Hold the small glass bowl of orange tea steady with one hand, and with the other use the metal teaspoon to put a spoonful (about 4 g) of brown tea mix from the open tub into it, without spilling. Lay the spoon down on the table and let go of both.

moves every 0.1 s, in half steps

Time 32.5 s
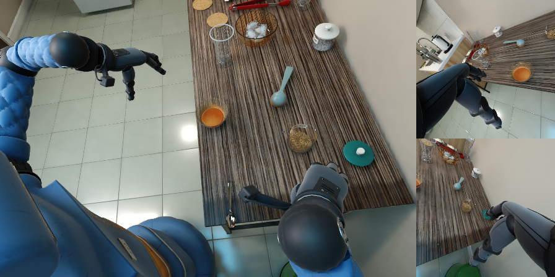C563 R538623275500600500565500576096t517487622i529606624m506607625r482607621e540611190 L444626361500600500435500424096t517513622i529394623m506393625r482393621e359604369

R499498499 L499498499
Rm500498500
Rm500481499r501490501
Rm500456486r504458495
Ri500499500m500445464r505437468
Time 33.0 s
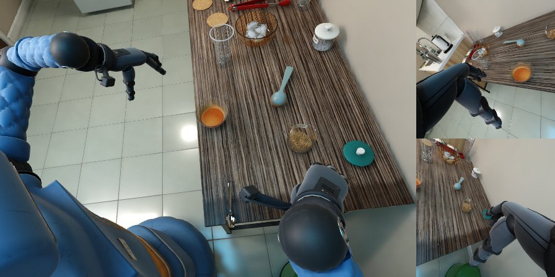C563 R538623275500600500565500576085t517487622i529606624m506572617r485576620e540611189 L444626361500600500435499424096t517513622i529394623m506393625r482393621e359604369

Rm500460458r503450449
Rm500483470r501479455
Rr500497478
Rm500499494r500500492
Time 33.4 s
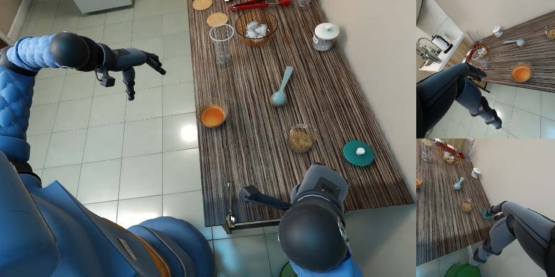C563 R538623275500600500565500576071t517487622i529605624m506544579r487540569e540611189 L444626361500600500435499424096t517513622i529394623m506393625r482393621e359604369

Rm500500495
Rm500500497 Lt500501499i500498499
Lt500508497i501491496m500495498r500498499
Lt500515492i502484491m500490494r499492495
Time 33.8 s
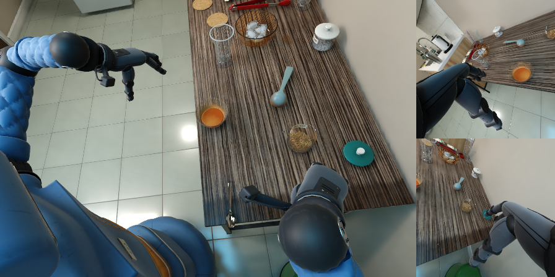C563 R538623275500600500565500576071t517487622i529605624m506544575r487540566e540611189 L444626361500600500435499424096t517517620i529390622m506390623r482392620e359604369

Lt500519489i502479486m500482488r498483489
Lt500516488i502483487m500482486r498482487
Lr499489491
Lt500505495i501496494m500493494r499493494
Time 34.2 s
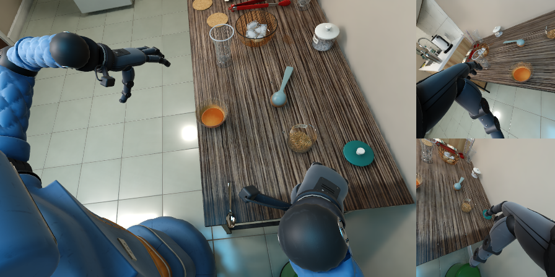C563 R538623275500600500565500576071t517487622i529605624m506544575r487540566e540611189 L444626361500600500435499424096t517536608i532371608m506371609r480374607e359604369

Lr499495496
Li500499499
R499504499e503514508 L499504499e510522504
R499520501e509538517 L500520500e523556510
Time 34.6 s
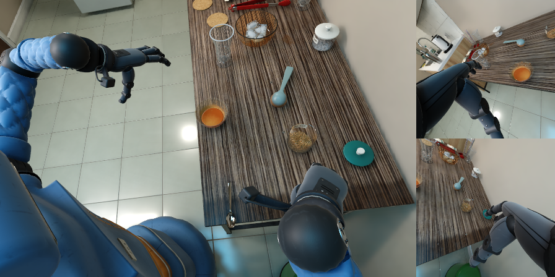C563 R538624275500600500565500576071t517487622i529605624m506544575r487540566e541612190 L444627360500600500435500424096t517537606i532370606m506369607r480369604e359606369

R500538503e512556522 L501538501e532584516
R501546501499500501500e514564521 L500548503499500501500e533592517
R499546499e512562517 L497546500e532588516
R497540497e512558517 L497540497e532580513
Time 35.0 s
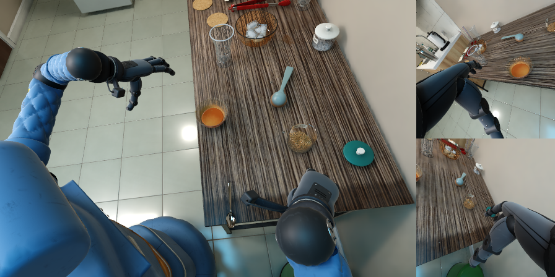C563 R538635276499600499565501576071t517487622i529605624m506544575r487540566e543625193 L444639361499600499435499424096t517537606i532370607m506369607r479369604e366625373

R496526496501500499500e512550517 L496528496e533568511
R494508495e511534518 L495510493501500499500e531548507
L496498496e520524502
L497494497
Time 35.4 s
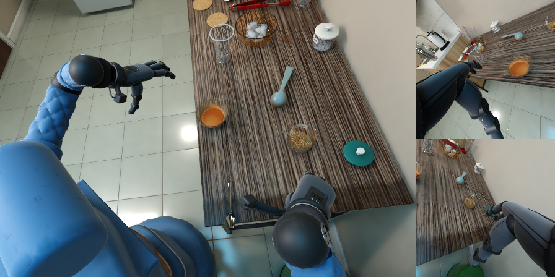C563 R538637275500600500565500576071t517487622i529605624m506544575r487540566e545632196 L444641361500600500435500424096t517537606i532370607m506369607r479369604e371635375

hold
hold
hold
hold
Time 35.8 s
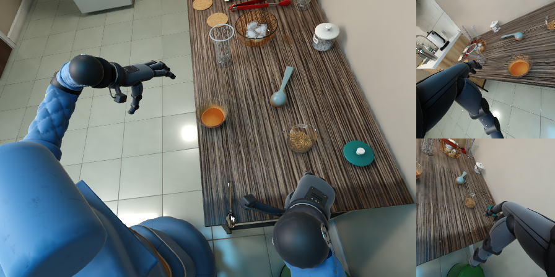C563 R538638275499600500565501576071t517487622i529605624m506544575r487540566e545632196 L444641361500600500435500424096t517537606i532370607m506369607r479369604e371635375

R494500500501500501500
R489502503502500504500
R483506506502498510500
R479508508501498514500
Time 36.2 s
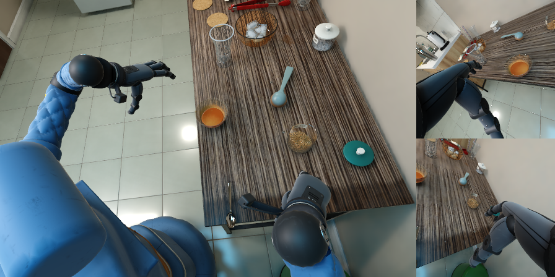C563 R535639277494600501565503576071t517487622i529605624m506544575r487540566e545633196 L444641361500600500435500424096t517537606i532370607m506369607r479369604e371635375

R473510508501500517500e502500504
R465512511502500521500
R461512513504500525500e500504503
R455514513503500530500e500504503
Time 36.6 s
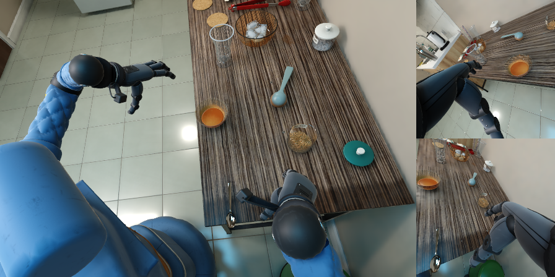C563 R527642279477597502563514576071t517487622i529605624m506544575r487540566e545633197 L444641361500600500435500424096t517537606i532370607m506369607r479369604e372635375

R450514513501500534500e500504506
R444514514500502541500e500508508
R437510512499504545500e502510504
R433506511496506548500e502506504
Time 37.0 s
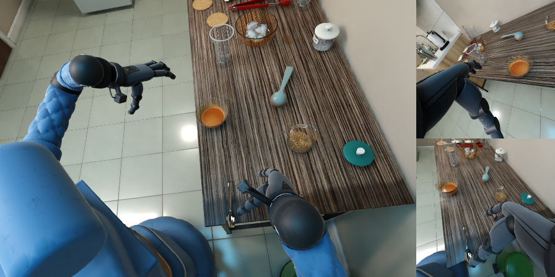C563 R513645282447585501557534575071t517487622i529605624m506544575r487540566e545634197 L444641361500600500435500424096t517537606i532370607m506369607r479369604e371635375

R431500510494508551500e502506507
R430494508491510557500e502510507
R430490508487512561500e502512504
R430484508484516564500e499510507
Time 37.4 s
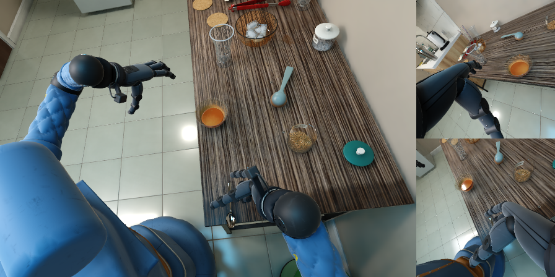C563 R496643284416553501541563566071t517487622i529605624m506544575r487540566e545635198 L444641361500600500435500424096t517537606i532370607m506369607r479369604e372635375

R432474508479518567500e500510506
R438468508473518570500e500510508
R445462512467520573500e500512511
R455458516460522575500e500512508
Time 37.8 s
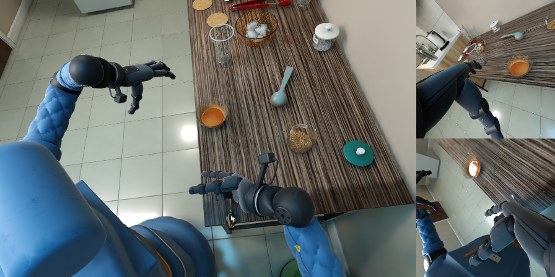C563 R482634287400503509506590543071t517487622i529605624m506544575r487540566e545637199 L444641361500600500435500424096t517537606i532370607m506369607r479369604e371635375

R467454521453524577500e500510508
R477452525449524578500e500512508
R490456532445522580500e500514508
R503462538438522582500e500512508
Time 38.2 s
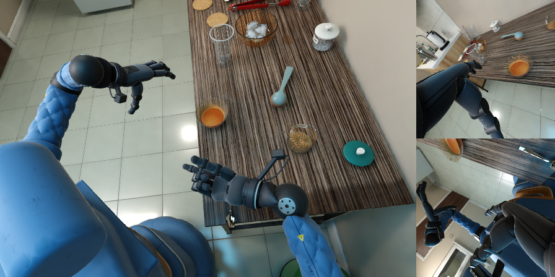C563 R479622295419455537454589506071t517487622i529605624m506544575r487540566e545639201 L444641361500600500435500424096t517537606i532370607m506369607r479369604e371636375

R514470543431520583500e499512507
R524482547428518583500e499514507
R532496551425516584500e499514507
R539510555421516585500e499512510
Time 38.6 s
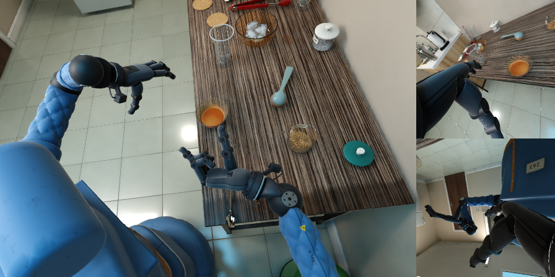C563 R487620308460449576410536477071t517487622i529605624m506544575r487540566e545642202 L444641361500600500435500424096t517537606i532370607m506369607r479369604e371635375

R543524556420514587500e499514510
R546540556420514587500e499516510
R547552555421514585500e499514510
R547562552424516582500e498514511
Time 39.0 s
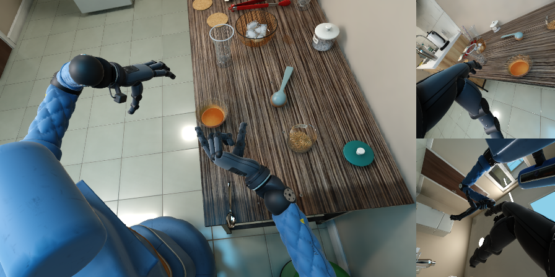C563 R499632322491492599409460489071t517487622i529605624m506544575r487540566e545644203 L444641361500600500435500424096t517537606i532370607m506369607r479369604e371635375

R544570549427520576500e498514514
R540576545429524568500e499514518
R535574538434526554500e499514521
R525564529443524538500e500514524
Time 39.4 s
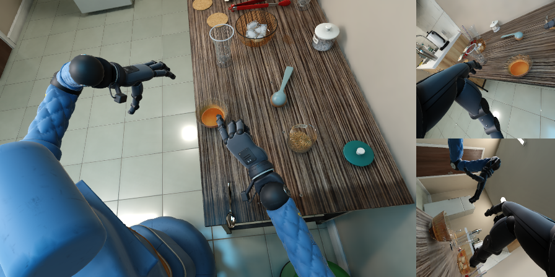C563 R507651332501543590439429535071t517487622i529605624m506544575r487540566e545647206 L444641361500600500435500424096t517537606i532370607m506369607r479369604e371635375

R516550518451520523500e500512524
R512542511455514510500e500508527
R504536501459508503500e498508526
R497530494462504500500e498508526
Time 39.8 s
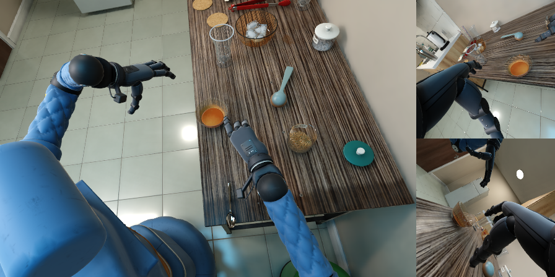C563 R510662333504571570449441562071t517487622i529605624m506544575r487540566e544649211 L444641361500600500435500424096t517537606i532370607m506369607r479369604e371635375

R494524489463500496500e500508527
R489520482464494494500e497508527
R485516475466490496500e497508524
R482512470469486496500e497508524
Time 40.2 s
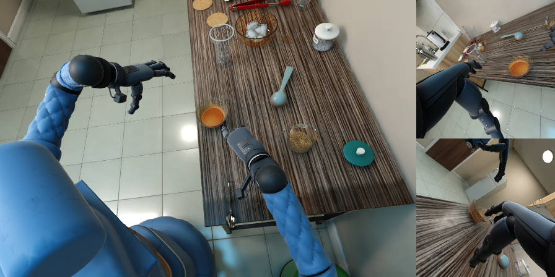C563 R507667328504587549443462573071t517487622i529605624m506544575r487540566e544651216 L444641361500600500435500424096t517537606i532370607m506369607r479369604e371635375

R480510465470484494500e497510524
R479506464472482495500e497508524
R479502461473480497500e495508523
R479500458474478495500e495508523
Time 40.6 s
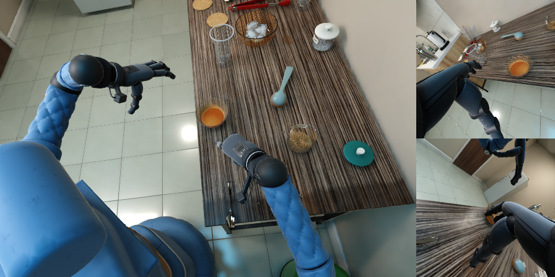C563 R503669319502595530431479570071t517487622i529605624m506544575r487540566e543653220 L444641361500600500435500424096t517537606i532370607m506369607r479369604e371635375

R480498457476478497500e497504521
R483496457480476498500e496506519
R484492458483476498500e495508517
R486492460483478498500e494508519
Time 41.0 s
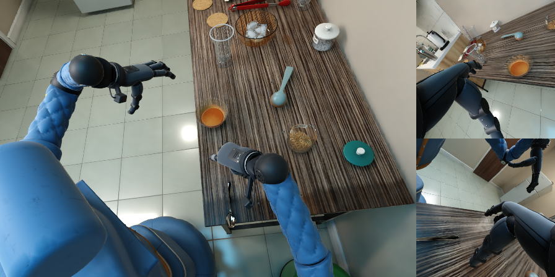C563 R499669309500599516419491558071t517487622i529605624m506544575r487540566e542654223 L444641361500600500435500424096t517537606i532370607m506369607r479369604e371635375

R489490462483478498500e495506517
R492490465486478498500e496504516
R492490468490480499500e498504514
R495490470490484499500e498506511
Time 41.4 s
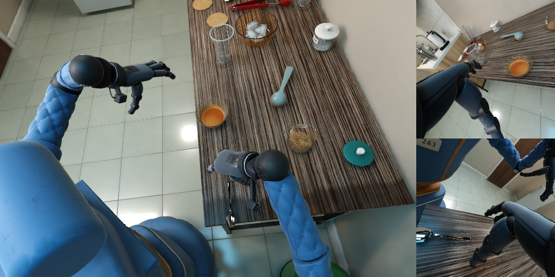C563 R498667301499600506411497545071t517487622i529605624m506544575r487540566e541655226 L444641361500600500435500424096t517537606i532370607m506369607r479369604e371635375

R498492473490484499500e498504511
R496492478493486499500e496504510
R496492480496490499500e496506507
R498494485496492499500
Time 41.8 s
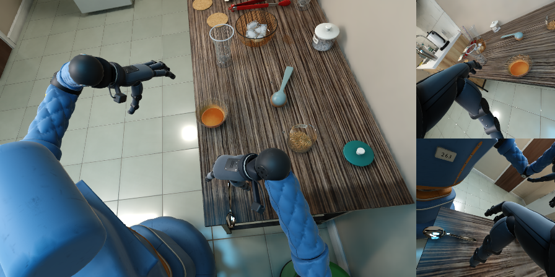C563 R498666296500600501407500536071t517487622i529605624m506544575r487540566e541656228 L444641361500600500435500424096t517537606i532370607m506369607r479369604e371635375

R498494490497494500500
R498494496499496501500
hold
R500498497
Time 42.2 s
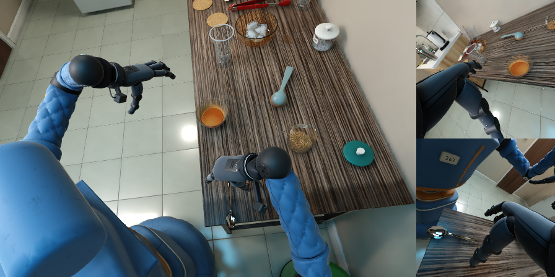C563 R498666295499600500406499534071t517487622i529605624m506544575r487540566e541655228 L444641361500600500435500424096t517537606i532370607m506369607r479369604e371635375

hold
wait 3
R497496497
hold
hold
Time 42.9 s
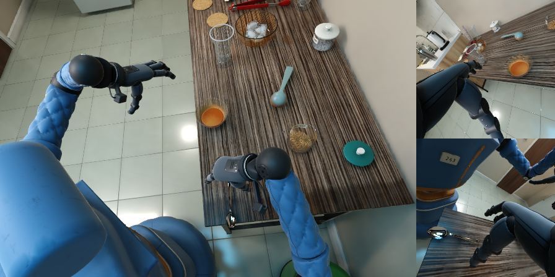C563 R497666295500600500406500534071t517487622i529605624m506544575r487540566e541655228 L444641361500600500435500424096t517537606i532370607m506369607r479369604e371635375

hold
R499526499t500505501i499490501 L510500504491500489500t500499500i500502501r500503503e482504499
R499550499500500497500t500510502i499485501 L523504510482500481500t500494504i500506503m500502501e465508500
R499536499t500511501i499485496 L525506515478500477500t500498501i500503502m500502502r500502502e462510497
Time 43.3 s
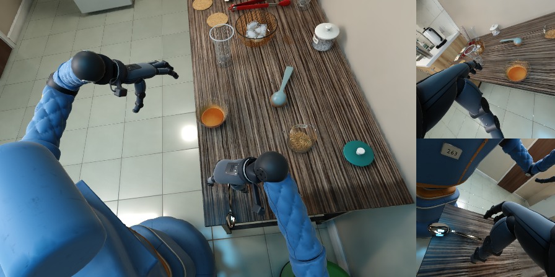C563 R497673295501600500406501534057t517494623i528592624m506544575r487540566e540658226 L448642362509599491435499424096t517534608i531374609m506370608r480372607e368636375

Rt500511499i499487489 L526506513479500475500t500495504i500503503m500502502r500501501e465520497
Rt500511494i499487486 L526506513481500474500t499488508i500507505m500505503
Rt500513487i499489490 L526508513479500475500t500499501i500499500m500501500
Rt500512486i499490495 L529510513479500475500t500504497i500497499m500500501
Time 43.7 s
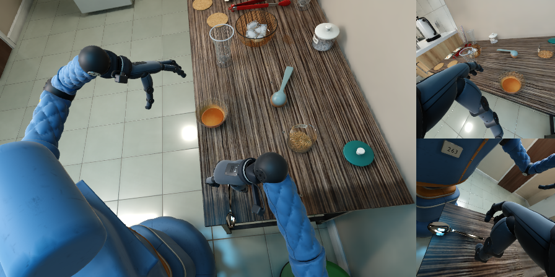C563 R497673295501600500406501534032t517511615i527575610m506544575r487540566e540659226 L455644365528593475434499425096t516528612i531376611m506373610r480372607e361641374

Rt500510490i499491498 L532516513479500475500i500496497
Rt500510495 L533522514479500475500i500499499
Rt500510499i500495500 L535528516479500475500
Rt500504500 L537536516479498475500
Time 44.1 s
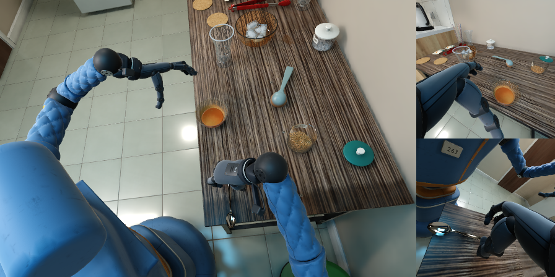C563 R497673295501600500406501534015t517523608i526567609m506544575r487540566e540659226 L463650368544581461434500425096t516533609i531373609m506372611r480372607e358650371

Rt500501500 L542540517479498475500
Rt500501500 L543544518479500475500
Rt500503500 L540542515481500477500
Rt500502499i500497499m500500499 L522524509488498486500
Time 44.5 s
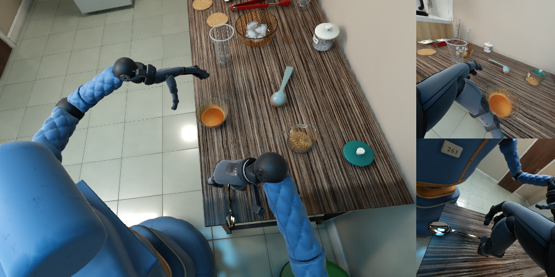C563 R497673295501600500406501534013t517525608i526566609m506544575r487540566e540659226 L473659372557565450434499425096t516533609i531373609m506372611r480372607e358661368

Rt500502500i500501500m500500499
Rt500501500i500501500m500499500 L500496497
Rm500500501 L500498497500500500500
hold
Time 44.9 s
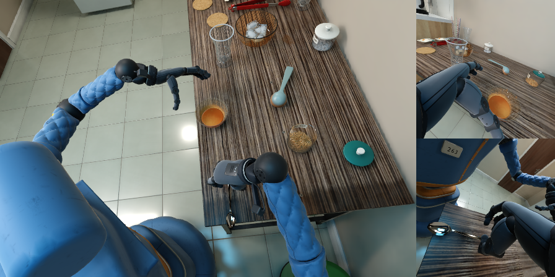C563 R497673295501600500406501534011t517527608i526566609m506544575r487540566e540659226 L473659372558565450435500424096t516533609i531373609m506372611r480372607e359662367

R500500497 L501500496
R501512499 L514518485
R501524499501502501500 L529538475500500497500
R503530500501504501500 L533542470
